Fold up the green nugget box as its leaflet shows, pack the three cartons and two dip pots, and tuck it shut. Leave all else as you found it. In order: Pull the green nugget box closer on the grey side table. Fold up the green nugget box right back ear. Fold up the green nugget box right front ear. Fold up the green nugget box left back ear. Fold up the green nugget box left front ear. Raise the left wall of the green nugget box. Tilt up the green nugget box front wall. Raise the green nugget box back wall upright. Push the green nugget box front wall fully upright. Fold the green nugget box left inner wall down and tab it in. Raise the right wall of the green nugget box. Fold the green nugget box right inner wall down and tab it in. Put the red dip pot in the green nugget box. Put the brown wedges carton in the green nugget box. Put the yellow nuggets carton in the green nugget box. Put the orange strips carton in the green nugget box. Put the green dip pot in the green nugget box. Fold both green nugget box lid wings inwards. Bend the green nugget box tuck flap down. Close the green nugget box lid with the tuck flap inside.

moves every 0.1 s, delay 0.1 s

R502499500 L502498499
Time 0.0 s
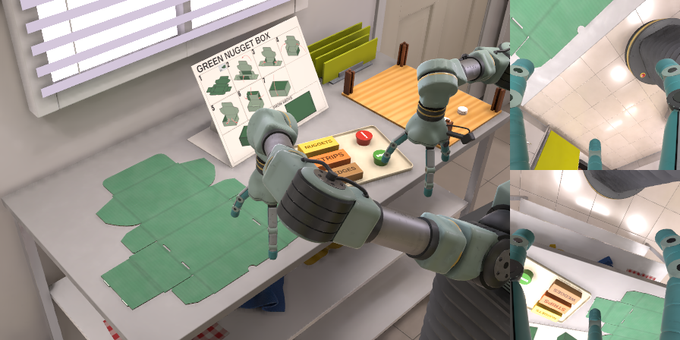C539 R597741548500600500415500447142t500418647i571541647m429541647e653697588 L510738498500600500585500553142t500582647i571459647m429459647e525663430

R502496500 L502495500
R502489500e499491500 L502488500e499491503
R501479499e499481500 L501479500e499481503
R501471499e499473500 L501471499e499472503
R501469499e499470500 L502468499e499469503
R502473499e500473500 L502472499e498472503
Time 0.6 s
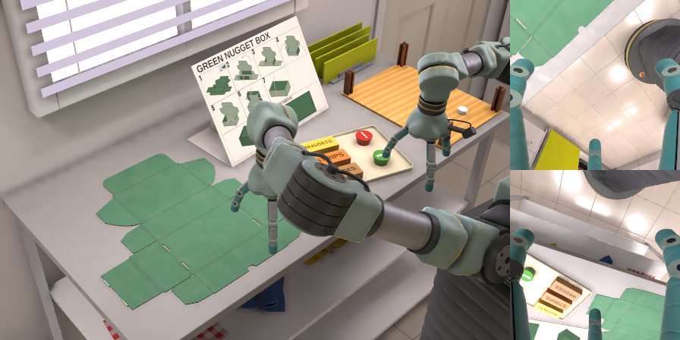C539 R597734548500600500415500447142t500418647i571541647m429541647e653689588 L510731498500600500585500553142t500582647i571459647m429459647e525656430

R502481500 L502480499e498481503
R502490500
hold
hold
L502498500
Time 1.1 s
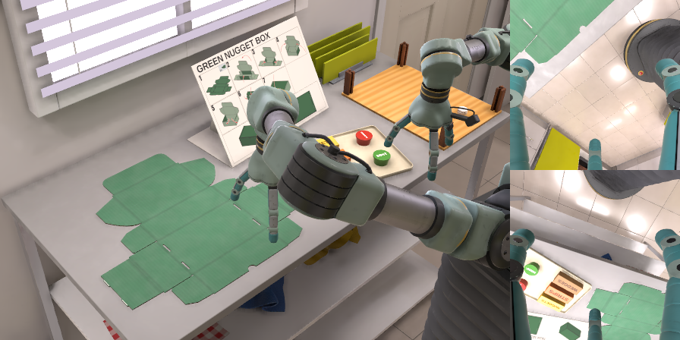C539 R597729548500600500415500447142t500418647i571541647m429541647e653685588 L510726498500600500585500553142t500582647i571459647m429459647e525652430

hold
hold
hold
B500503501
B501509503
B503518505
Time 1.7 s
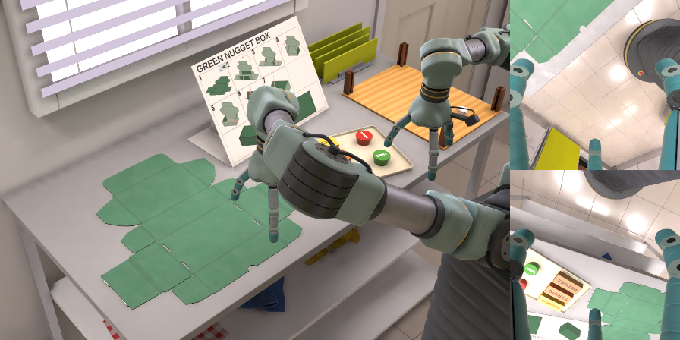C539 R596729547500600500416500447142t500418647i571541647m429541647e651685587 L509725496500600500584500554142t500582647i571459647m429459647e523652429

B505527507
B506536509
B506544512
B507550514
B507555515
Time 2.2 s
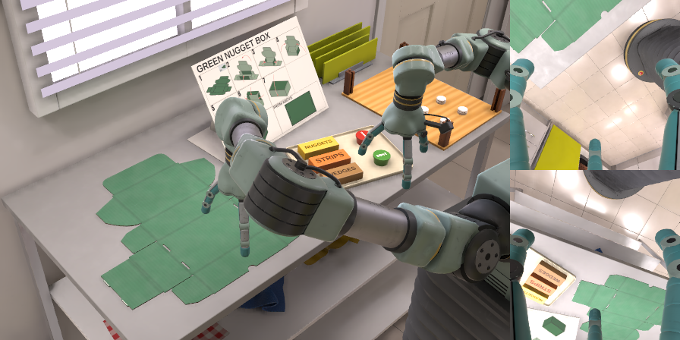C539 R576729537500600500417500444142t500418647i571541647m429541647e629685579 L490726484500600500582500557142t500582647i571459647m429459647e507652417

B508558515
B508561516
B509563517
B509563517
B509561517
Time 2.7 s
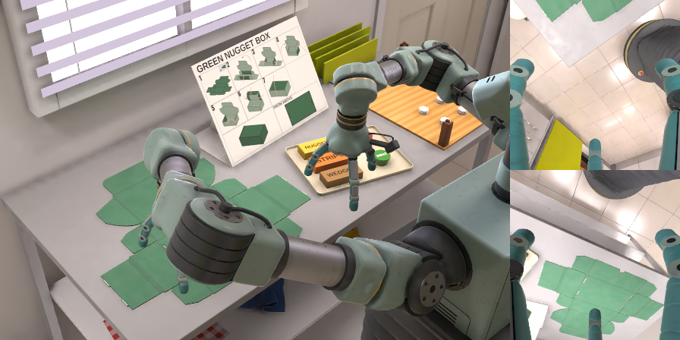C539 R540729517500600500421500439142t500418647i571541647m429541647e595685565 L458726459500600500579500562142t500582647i571459647m429459647e482652395

B508558516
B507554515
B507549513
B506542511
B505534509
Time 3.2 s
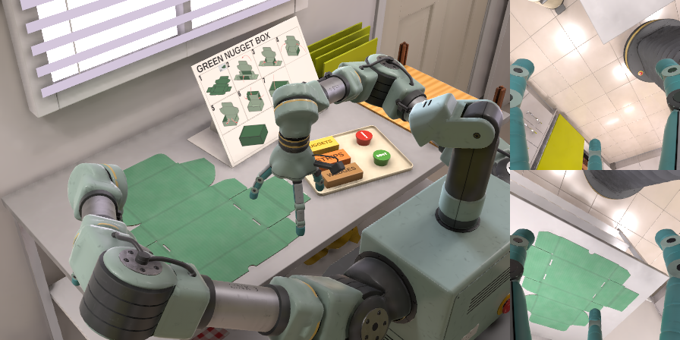C539 R515729501500600500424500435142t500418647i571541647m429541647e566685551 L436726438500600500576500565142t500582647i571459647m429459647e462651375

B504526507
B503518505
hold
hold
hold
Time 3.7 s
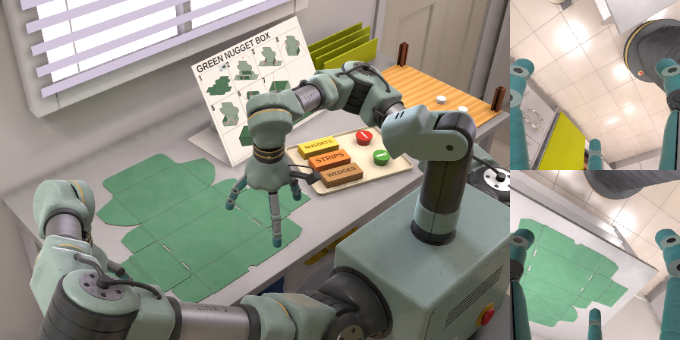C539 R509729497500600500425500434142t500418647i571541647m429541647e558685546 L430726434500600500575500566142t500582647i571459647m429459647e456651369

hold
hold
hold
hold
hold
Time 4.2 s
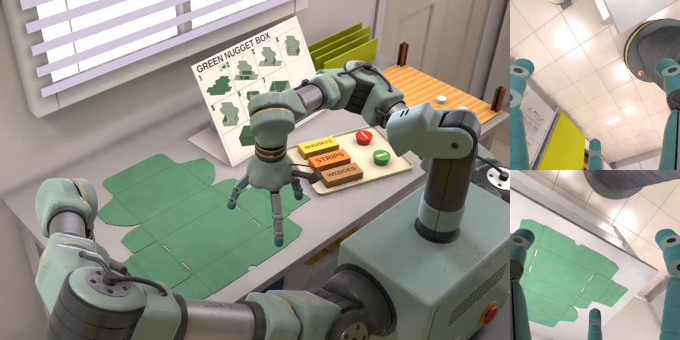C539 R509729497500600500425500434142t500418647i571541647m429541647e557685546 L430726434500600500575500566142t500582647i571459647m429459647e456652369

hold
hold
hold
hold
hold
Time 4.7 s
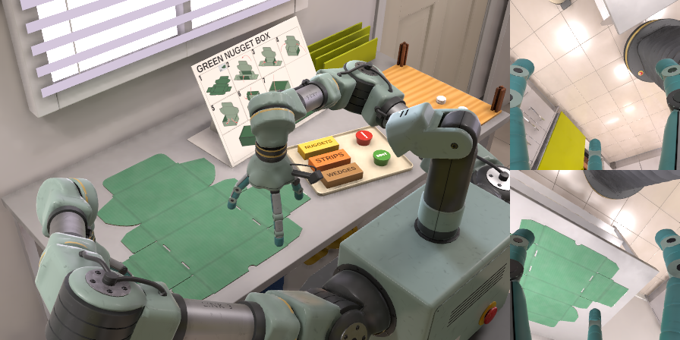C539 R509729497500600500425500434142t500418647i571541647m429541647e557685546 L431726434500600500575500566142t500582647i571459647m429459647e456652369

Lt500497502i498501501m502501501
Lt500473509i489505505m510506505
Lt500440509i470515510m529517510
Lt500414496i450525508m548528508
Lt500412475i452524504m546527504
